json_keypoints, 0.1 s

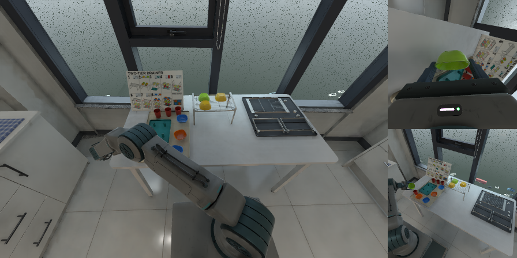R 566 539 75, 76 -8 -64, 64 26 73, 81. Base. Camera 1 146 791, 66 -4 -75, -6 -100 0
{"arm": {"points": [474.4, 548.7, 151.7, 533.9, 525.9, 38.2, 598.1, 551.8, 111.3]}, "base": [0.0, 0.0, 0.000]}

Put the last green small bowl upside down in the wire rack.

{"arm": {"points": [474.4, 547.7, 149.8, 538.9, 544.9, 37.4, 598.8, 536.4, 114.9]}}
